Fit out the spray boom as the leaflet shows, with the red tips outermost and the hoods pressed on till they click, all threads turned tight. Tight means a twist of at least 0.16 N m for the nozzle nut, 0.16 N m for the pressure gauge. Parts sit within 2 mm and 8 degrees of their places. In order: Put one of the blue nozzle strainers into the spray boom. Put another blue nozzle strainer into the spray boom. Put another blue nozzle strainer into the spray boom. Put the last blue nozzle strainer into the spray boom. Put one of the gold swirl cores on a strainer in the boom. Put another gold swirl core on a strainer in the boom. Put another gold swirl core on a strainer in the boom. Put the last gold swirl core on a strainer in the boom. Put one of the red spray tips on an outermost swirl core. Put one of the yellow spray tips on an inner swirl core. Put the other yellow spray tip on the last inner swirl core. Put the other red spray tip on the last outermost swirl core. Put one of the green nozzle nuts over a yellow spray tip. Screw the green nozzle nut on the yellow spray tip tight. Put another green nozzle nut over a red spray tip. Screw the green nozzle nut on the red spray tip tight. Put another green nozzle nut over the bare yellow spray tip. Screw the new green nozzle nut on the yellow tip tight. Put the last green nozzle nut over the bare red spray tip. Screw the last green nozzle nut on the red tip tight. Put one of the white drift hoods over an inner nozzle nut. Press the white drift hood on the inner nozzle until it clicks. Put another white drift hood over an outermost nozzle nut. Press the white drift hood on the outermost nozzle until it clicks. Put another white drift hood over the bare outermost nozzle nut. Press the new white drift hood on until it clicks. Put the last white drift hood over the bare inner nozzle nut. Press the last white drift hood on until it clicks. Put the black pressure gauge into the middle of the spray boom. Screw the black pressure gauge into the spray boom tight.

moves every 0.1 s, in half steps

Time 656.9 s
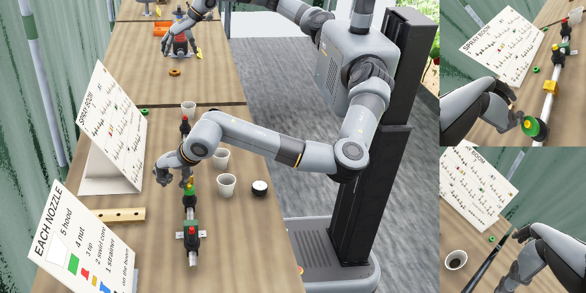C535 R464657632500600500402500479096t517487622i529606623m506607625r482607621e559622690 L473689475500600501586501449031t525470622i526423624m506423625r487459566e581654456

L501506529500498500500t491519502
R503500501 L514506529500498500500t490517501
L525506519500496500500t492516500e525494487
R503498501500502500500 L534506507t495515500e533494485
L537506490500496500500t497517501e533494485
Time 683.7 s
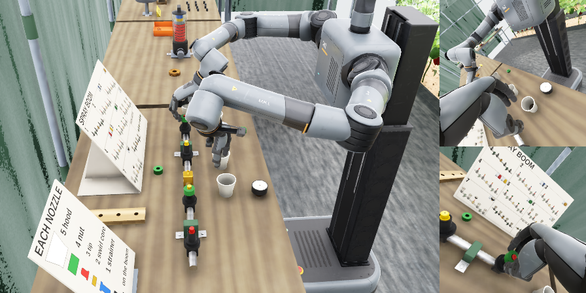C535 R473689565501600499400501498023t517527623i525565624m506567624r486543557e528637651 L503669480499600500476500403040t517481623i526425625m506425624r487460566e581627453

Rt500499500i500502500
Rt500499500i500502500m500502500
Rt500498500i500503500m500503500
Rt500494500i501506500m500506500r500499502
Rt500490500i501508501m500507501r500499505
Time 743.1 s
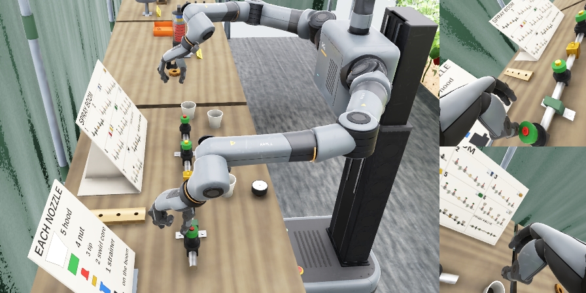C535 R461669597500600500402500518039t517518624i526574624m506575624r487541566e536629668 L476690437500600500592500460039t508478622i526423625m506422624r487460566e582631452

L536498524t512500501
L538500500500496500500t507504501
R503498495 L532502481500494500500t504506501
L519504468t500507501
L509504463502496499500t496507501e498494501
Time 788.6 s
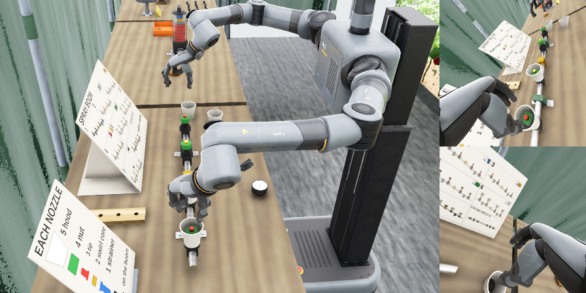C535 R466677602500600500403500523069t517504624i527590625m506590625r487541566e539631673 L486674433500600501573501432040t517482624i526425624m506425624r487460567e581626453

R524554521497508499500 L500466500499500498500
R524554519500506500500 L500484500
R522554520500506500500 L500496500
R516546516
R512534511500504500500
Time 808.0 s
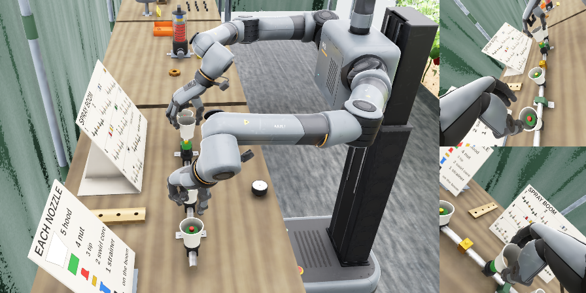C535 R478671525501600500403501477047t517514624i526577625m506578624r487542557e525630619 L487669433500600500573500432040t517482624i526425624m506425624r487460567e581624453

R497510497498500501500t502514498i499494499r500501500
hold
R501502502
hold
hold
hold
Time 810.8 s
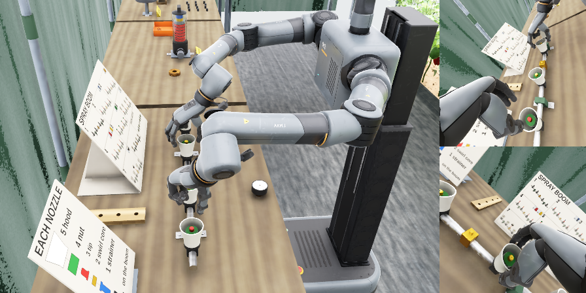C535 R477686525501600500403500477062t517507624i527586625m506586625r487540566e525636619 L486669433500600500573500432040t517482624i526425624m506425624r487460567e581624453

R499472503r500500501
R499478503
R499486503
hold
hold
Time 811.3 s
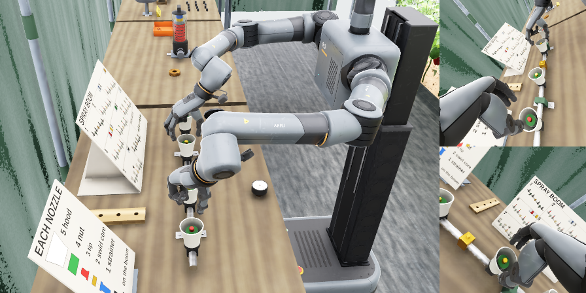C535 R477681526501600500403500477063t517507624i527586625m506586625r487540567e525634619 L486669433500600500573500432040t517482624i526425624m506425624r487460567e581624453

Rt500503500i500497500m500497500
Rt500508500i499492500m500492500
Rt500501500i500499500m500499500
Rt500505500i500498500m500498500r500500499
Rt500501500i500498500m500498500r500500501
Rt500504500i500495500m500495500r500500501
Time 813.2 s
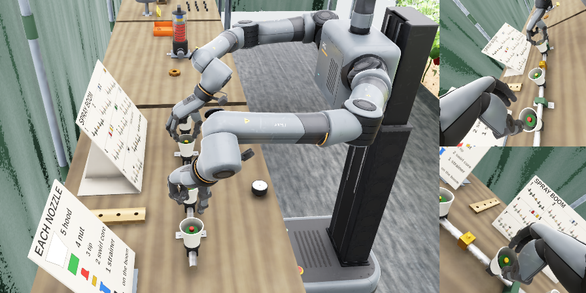C535 R477683526500600499403499477040t517519624i526574625m506575623r487540566e525635619 L487669433500600500573500432040t517482624i526425624m506425624r487460567e581624453

R501538502t499500500i500501500
R500542500m500500502
R502544499e503526495 L497504497500500500500
R502542499m500500503
R500528500
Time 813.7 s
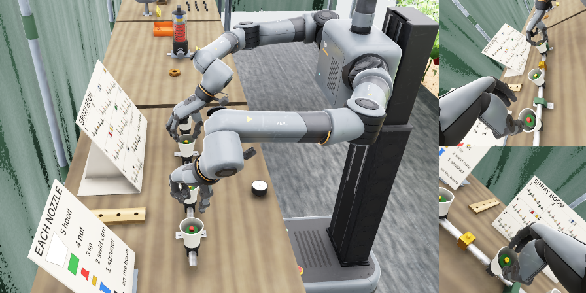C535 R477683526498600499403498478040t516519623i526575625m506575623r487540566e525636619 L488668434500600500573500432040t517482624i526425624m506425624r487460567e581624453

R500512500 L492506496
R500500500t500499501m500500503
R502492499
R502492499
Rm500501500
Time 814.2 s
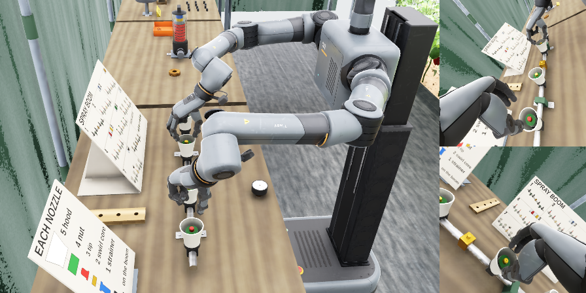C535 R477682526500600500403500477041t516518624i526575625m506575626r487540566e525635619 L487669433500600500573500432040t517482624i526425624m506425624r487460567e581624453

R501498502m500500499 L499498503
Rt501501499m500500498
L498500501
hold
hold
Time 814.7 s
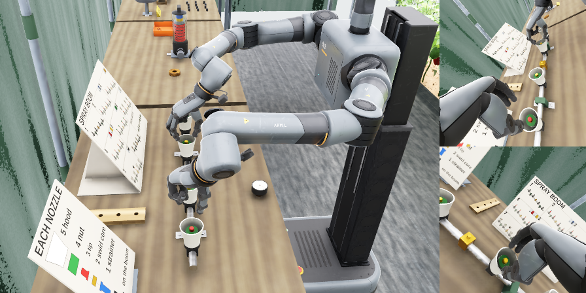C535 R477681526501600500403500477040t517519623i526575625m506575624r487540566e525635619 L486669433500600500573500432040t517482624i526425624m506425624r487460567e581624453

hold
Le502514499
Le499526498
L501502502e495532497
Re501504502 Le496534501
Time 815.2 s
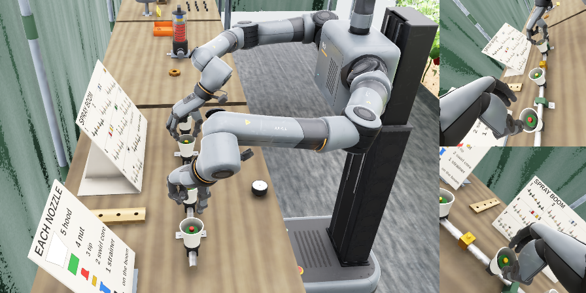C535 R477682526501600500403500477040t517519623i526575625m506575624r487540566e525635619 L486669433500600500573500432040t517482624i526425624m506425624r487460567e581629453

Le492534503
Le491532503
L501500502e487544506
Le488540508
Le485538511
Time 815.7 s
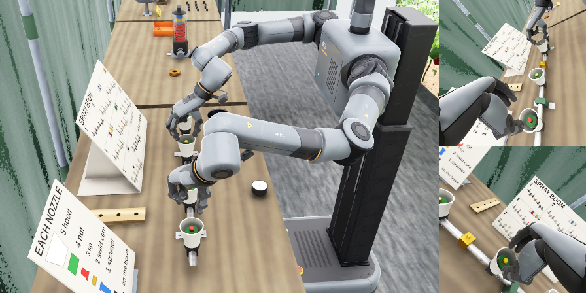C535 R477681526501600500403500477040t517519623i526575625m506575624r487540566e525635619 L486669433500600500573500432040t517482624i526425624m506425624r487460567e579638454

R500500500 Le483534512
hold
hold
hold
R501486504 L515502518500508500500t500505500i501495500m500495500
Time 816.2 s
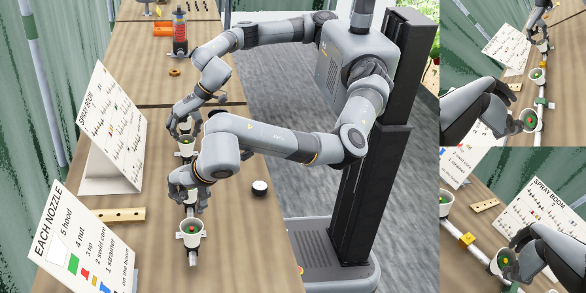C535 R477681526501600500403501477040t517519623i526575625m506575624r487540566e525635619 L487669434500600500573500432041t517482624i526425624m506425624r487460567e576643456

R500474513 L529504541500514500500t500511500i501489500m500489500
R500466538500496500500 L546510560500520500500t500511500i501489500m500489500e554534484
R503464564500494500500 L557516576500524500500
R503466583500494500500 L559520581502526499500
R501472590500494500500 L559522581501528497500
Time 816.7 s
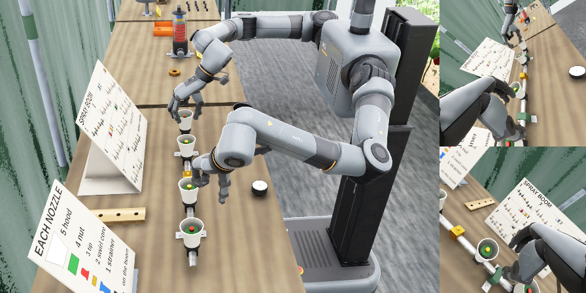C535 R478672541500600500404500473040t517519623i526575625m506575624r487540566e524632632 L501673452499600500557500418064t517493624i527413624m506413624r487460567e591650452

R502480592502494499500 L561526579501528497500
R502482592502494499500 L561530579502528499500
R503486590500494500500 L561530579502526499500
R504490585500494500500 L561530579502526499500
R502498569502494499500 L558532577502526499500
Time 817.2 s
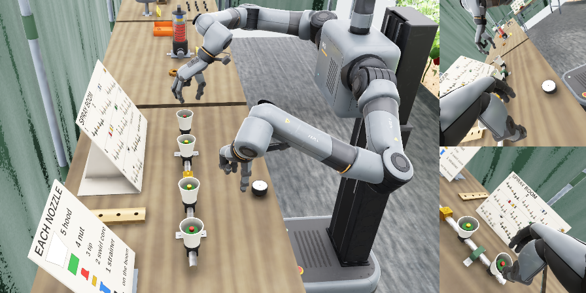C535 R478668565499600500405499468040t517519623i526575625m506575624r487540566e530631656 L517681473499600500535500406064t517493624i527413624m506413624r487460567e606657451

R501504546 L557536576502526499500
R501502521 L557542574502526499500
R499500503 L555544570501526497500
Re499510496 L554550566501524497500
L548552562502522499500e530516509
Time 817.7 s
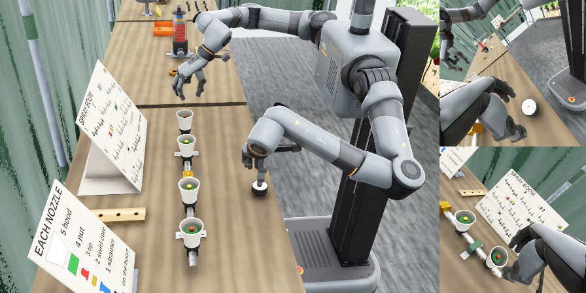C535 R478669569500600500406500467040t517519623i526575625m506575624r487540566e532631661 L533693492500600500512500401064t517493624i527413624m506413624r487460567e616664453

L534548543502514499500
R501500502 L517540524500508500500
L507526508
L501512502
L500504500
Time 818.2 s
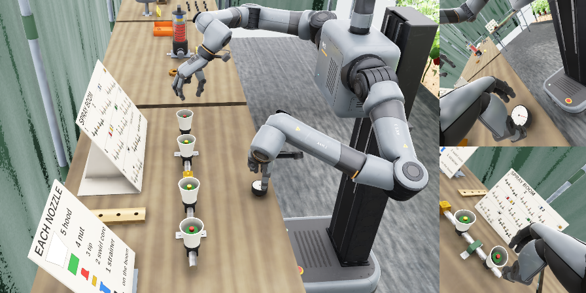C535 R478669569500600500406500467040t517519623i526575625m506575624r487540566e532632661 L536700497500600501507501400064t517493624i527413624m506413624r487460567e619666455

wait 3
L500500500
hold
hold
L499516503t500494500i499506500m500505500
L499532503
L500536500m500505500
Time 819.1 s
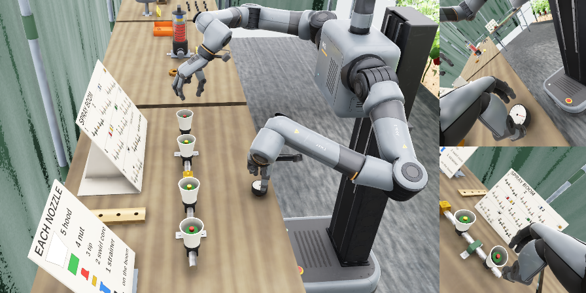C535 R478669569500600500406500467040t517519623i526575625m506575624r487540566e532632661 L536704497500600501507501400056t517489624i527418624m506417624r487460567e619667455

L500532500t500495500m500501500
L500522500t500499500m500501500
L500514500
Lt500501500
hold
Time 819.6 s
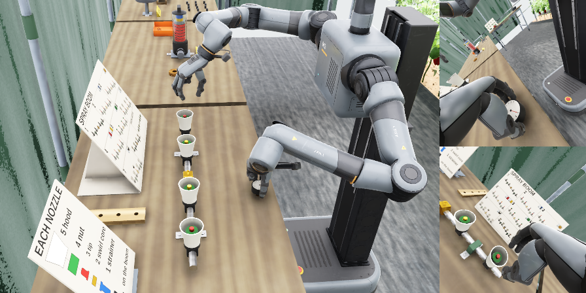C535 R478669569500600500406500467040t517519623i526575625m506575624r487540566e532632661 L536709497500600501507501400052t517487624i527419624m506418624r487460567e620668456

Lt500498500i500503500m500503500
Lt500495500i500505500m500505500
Lm500505500
Lt500496500i500505500m500505500
Lt500501500i500505500m500499500
Lt500497500i500501500m500501500
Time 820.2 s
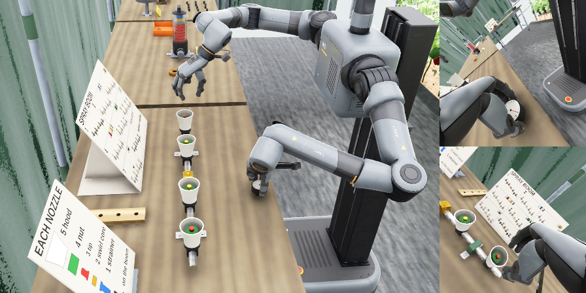C535 R478669569500600500406500467040t517519623i526575625m506575624r487540566e532632661 L536709497500600501507501400045t517485624i526424625m506423625r487460567e620668456

Lt501489499i500503500m500504499r500500498
Lt501482497i500505499m500508498r500500497
Lt501482497i499507499m500508498
Lt501482497i499510499m500510498r500500497
Lr500500497
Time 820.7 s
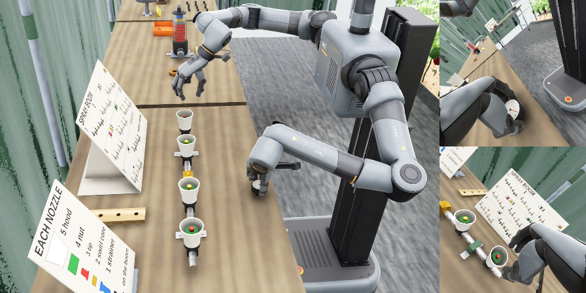C535 R478669569500600500406500467040t517519623i526575625m506575624r487540566e532632661 L536709497500600501507501400042t517482624i526424625m506423625r487460564e620668456

Lr500500497
Li499509498r500500497
L500498500
L500488500r500499497
L496474501500496500500
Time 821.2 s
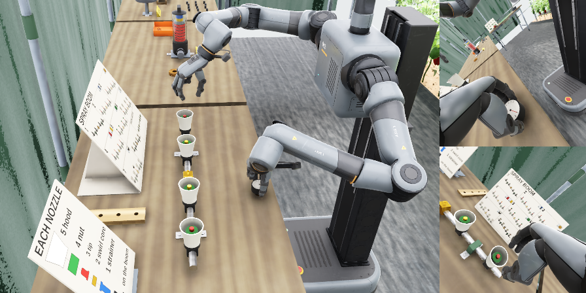C535 R478669569500600500406500467040t517519623i526575625m506575624r487540566e532632661 L536708497500600501507501400042t516483624i526425625m506424625r487460559e620668456

L480464503500484500500
L465460503500472500500r500499499
L454462503500466500500
L453468503500464500500
L452472502500462500500
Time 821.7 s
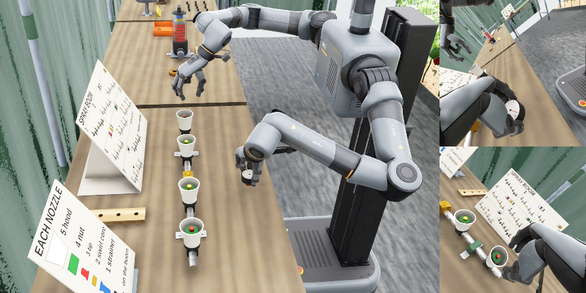C535 R478669569500600500406500467040t517519623i526575625m506575624r487540566e532632661 L526699498500600501532501405042t516483624i526425625m506424625r487458557e615667455

L453474503500464500500
L453474503501464502500
L453476503501462502500
L453478503500462500500
L453478503498464501500
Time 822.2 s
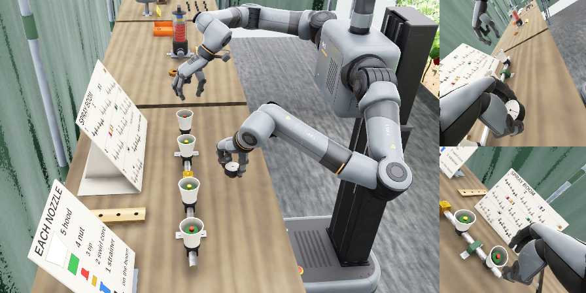C535 R478669569500600500406500467040t517519623i526575625m506575624r487540566e532632661 L513692499501600501563500422042t516483624i526425625m506424625r487458557e608666455

L453478503499464503500
L454480503501462502500
L454480503500462500500
L453482503500464500500
L453482503499464503500
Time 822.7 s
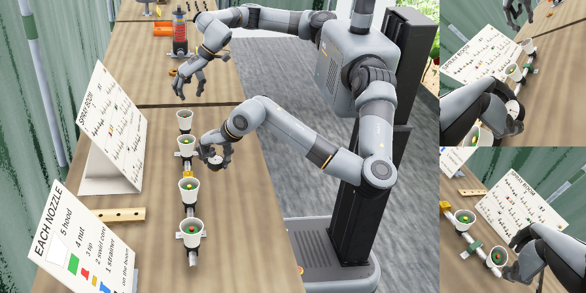C535 R478669569500600500406500467040t517519623i526575625m506575624r487540566e532632661 L500687500501600501586500448042t516483624i526425625m506424625r487458557e599665455

L453484503499464503500
L454484503500464500500t503482497r500499499
L454486503500462500500
L453488503498462501500
L455492505499464503500
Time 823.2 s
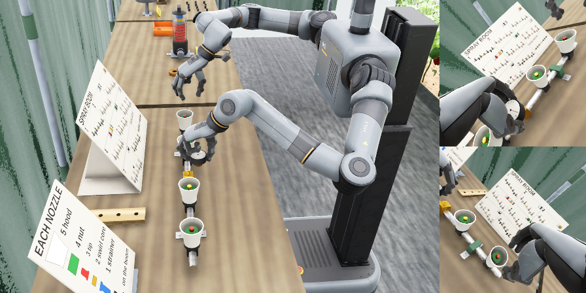C535 R478669569500600500406500467040t517519623i526575625m506575624r487540566e532632661 L487683500501600501598499482042t517483624i526425625m506424625r486457556e587665459

L461500503501470502500
L469508502500476500500
L482510502500486500500
L496508499
hold
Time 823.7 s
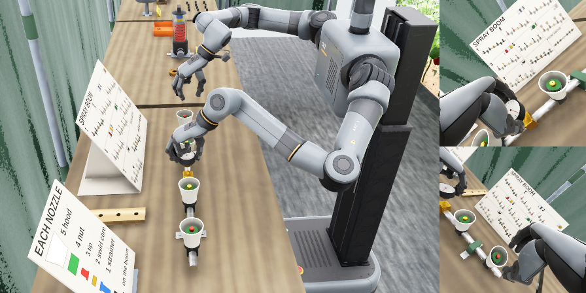C535 R478669569500600500406500467040t517519623i526575625m506575624r487540566e532632661 L480685501501600501600499500042t518483624i526425625m506424625r486457556e580667463

hold
hold
hold
hold
L502512499
L502526499
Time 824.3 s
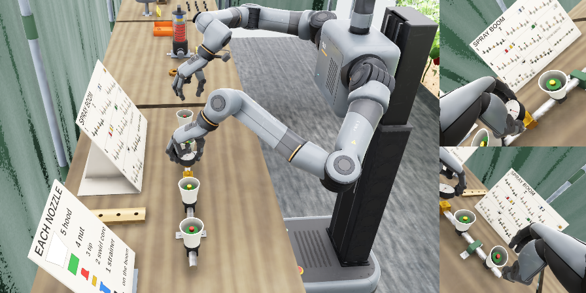C535 R478669569500600500406500467040t517519623i526575625m506575624r487540566e532632661 L480686501501600501600499500042t518483624i526425625m506424625r486457556e581667462

L502528499
L500520500
L501516502498498501500t501482497
L501514502
hold
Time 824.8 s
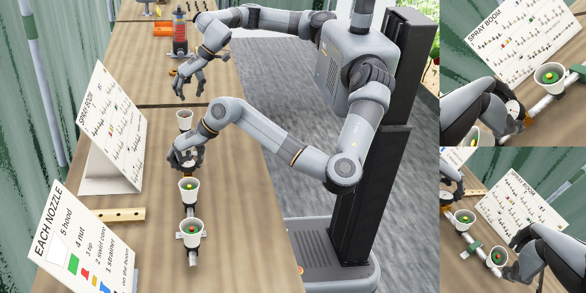C535 R478669569500600500406500467040t517519623i526575625m506575624r487540566e532632661 L480692501501600500600499501042t517483624i526425625m506424625r486457556e583669463

hold
hold
L502502499500516500500
L502502499500534500500
L502502499502538499500
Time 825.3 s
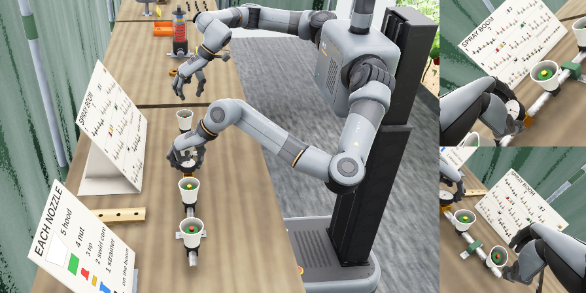C535 R478669569500600500406500467040t517519623i526575625m506575624r487540566e532632661 L480692501500600500599500485042t517483624i526425625m506424625r486457556e583668462

L502502499502538499500
L502502499500538500500t501483497i500508499m500508498
L502502499500538500500
L501502497500538500500
L501502497500536500500t500487498i500506499m500506499
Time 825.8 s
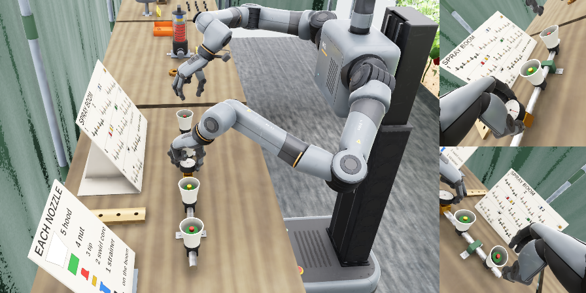C535 R478669569500600500406500467040t517519623i526575625m506575624r487540566e532632661 L481692501500600500587500451042t517483624i526425625m506424625r486457556e583665460

L502502499499522498500t500496500i500502500m500502500
Lt500501500i500499500m500499500
Lt500502500i500499500
R501500497 L501502497t500502500i500498500m500498500
Lt500502500i500498500m500498500
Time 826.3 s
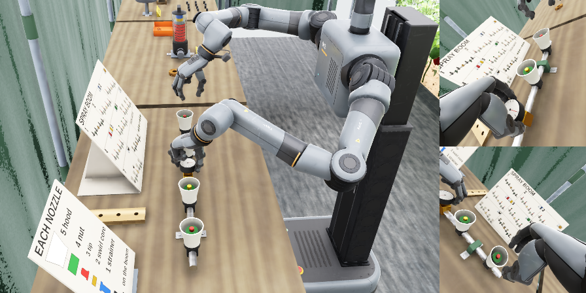C535 R478669569500600500406500467040t517519623i526575625m506575624r487540566e532632661 L481692501501600500584500445047t517485624i526422625m506421625r486457556e583664460

R500500500 Lt500505500i501495500m500495500r500501502
L500500500t500507500i501492500m500492500r500501505
Li501494500m500495500r500501505
Lt500503500r500501505
L499496503r500501505
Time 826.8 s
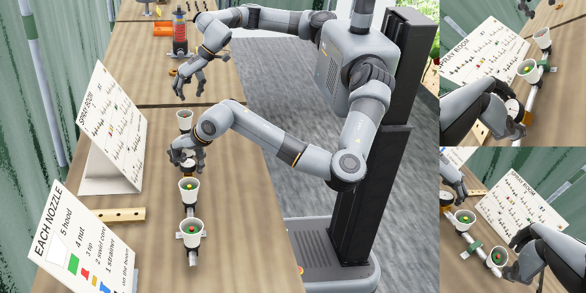C535 R478669569500600500406500467040t517519623i526575625m506575624r487540566e532632661 L481692500501600500584500445061t517492624i527415625m506415625r487459562e583664460

L498486501r500501505
L498476501
L492480503500502500500
L482492504
L469500496501500502500
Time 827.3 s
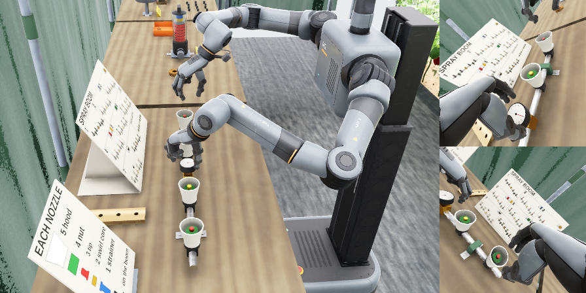C535 R478669569500600500406500467040t517519623i526575625m506575624r487540566e532632661 L478689501501600500583500445062t517493624i527415625m506415625r487459567e580663461

L460500488501496502500
L458500493t500497500
L457500504500496500500t500494500
L462500519500494500500t501492500
L471502533500494500500t502491500
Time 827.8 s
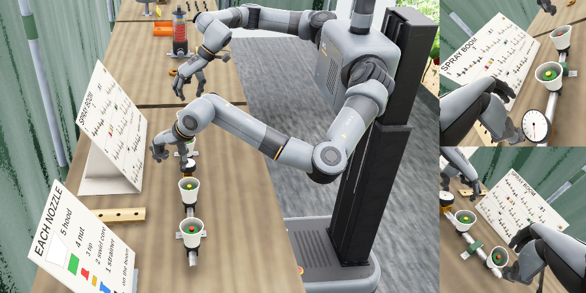C535 R478669569500600500406500467040t517519623i526575625m506575624r487540566e532632661 L467688501501600500586500448064t512495623i527415625m506415625r487459567e571662465

L486502541501494502500t505491500
L502504544t507492501
L520504542502494499500t510496501
L534506533500492500500t509502501
L541506514500494500500t506506501
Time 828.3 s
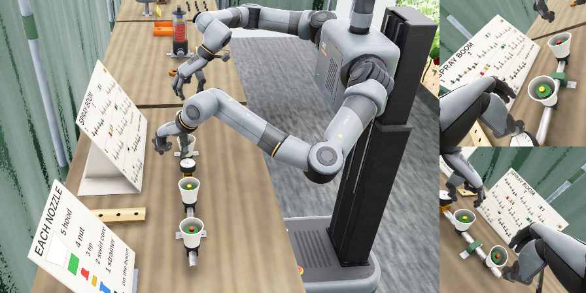C535 R478669569500600500406500467040t517519623i526575625m506575624r487540566e532632661 L470688511500600500588500452051t519483623i527415625m506415625r487459567e570664467

L543506496502494499500t503508501
R501500496500498500500 L539506478502494499500t500510501
L531506466500494500500t497510500
L517504456499494498500t495510499
L500504451499494498500t494508499
